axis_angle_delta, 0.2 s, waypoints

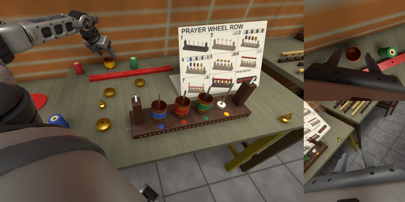R 413 -339 1017, 70 10 -71, 15 -99 0, 43. L 467 634 840, 47 18 -87, 35 -94 0, 69. Base. Head 38 47. Camera 103 50 1170, 54 43 -73, 62 -78 0

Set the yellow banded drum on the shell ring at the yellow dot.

right position: 0.0 0.0 0.0
left position: 0.0 0.0 -1.8; rotation: -0.27 0.64 0.72 0.1
base: 0.0 0.0 0.0
